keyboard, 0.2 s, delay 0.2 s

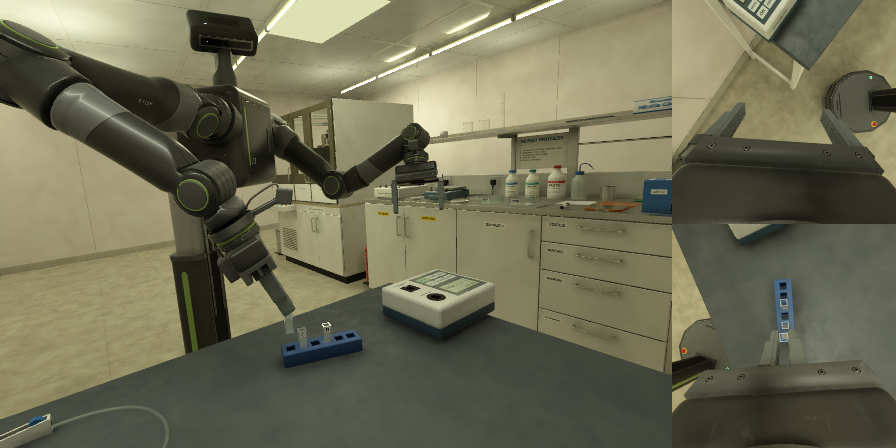R -92 203 492, 42 90 14, 30 0 -95, 12. L 216 122 912, -8 92 -39, -93 8 36, 110. Camera 299, -1 17 99, 100 6 0

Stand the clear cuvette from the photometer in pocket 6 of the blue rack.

R> f8 x3
